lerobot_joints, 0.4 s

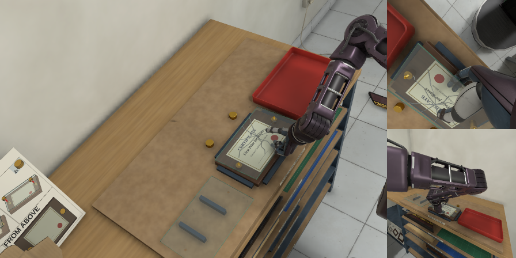R joints 84 40 -124 122 -153 67 107, 473 -131 79, 94 1 -35, -35 0 -94, 43, tips 12 11 105, 20 67 105, 5 67 106, -8 34 56, -18 33 50. Torso joints 765. Base. Camera 94 532 1089, 47 -43 -77, -79 -59 -15
{"j1.pos": 83.5, "j2.pos": 39.7, "j3.pos": -124.2, "j4.pos": 122.1, "j5.pos": -152.9, "j6.pos": 66.5, "j7.pos": 106.8, "grip.pos": 53, "thumb_x.pos": 12.4, "thumb_y.pos": 11.4, "thumb_z.pos": 104.8, "index_x.pos": 20.4, "index_y.pos": 67.0, "index_z.pos": 105.2, "middle_x.pos": 5.1, "middle_y.pos": 67.0, "middle_z.pos": 105.7, "ring_x.pos": -8.4, "ring_y.pos": 33.5, "ring_z.pos": 55.5, "little_x.pos": -17.7, "little_y.pos": 33.2, "little_z.pos": 49.7, "t1.pos": 764.6, "forward.pos": 0.0, "left.pos": 0.0, "turn_left.pos": 0.0}

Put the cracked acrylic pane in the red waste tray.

{"j1.pos": 84.1, "j2.pos": 39.3, "j3.pos": -124.7, "j4.pos": 122.4, "j5.pos": -153.3, "j6.pos": 66.9, "j7.pos": 107.5, "grip.pos": 53, "thumb_x.pos": 12.4, "thumb_y.pos": 11.5, "thumb_z.pos": 104.8, "index_x.pos": 19.4, "index_y.pos": 66.3, "index_z.pos": 105.2, "middle_x.pos": 5.6, "middle_y.pos": 66.9, "middle_z.pos": 105.3, "ring_x.pos": -8.5, "ring_y.pos": 33.5, "ring_z.pos": 55.6, "little_x.pos": -17.4, "little_y.pos": 33.2, "little_z.pos": 49.6, "t1.pos": 764.1, "forward.pos": -0.1, "left.pos": 0.0, "turn_left.pos": 0.0}
